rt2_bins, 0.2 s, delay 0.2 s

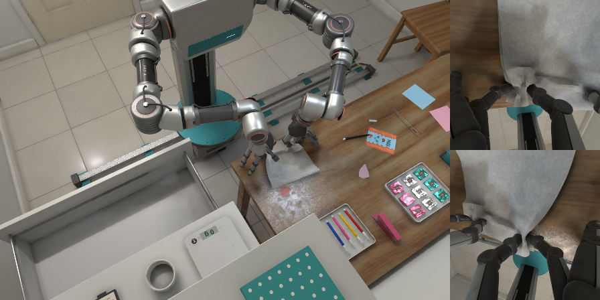R 621 -60 790, 3 29 -96, 14 -95 -28, 1, tips 0 -12 145, 23 100 132, 0 6 148, -23 99 132. L 628 65 769, -1 -12 -99, -10 -99 13, 23, tips 0 11 145, 23 -100 131, 0 -29 145, -23 -100 131. Base. Camera 1044 -497 1857, -42 25 -87, 50 86 1

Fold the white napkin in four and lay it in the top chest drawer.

0 128 128 128 128 128 128 255 128 128 128 128 128 128 128 128 128 128 128 128 128 128 128 128 128 128 246 128 128 128 128 128 128 128 133 127 128 128 128 128 128 128
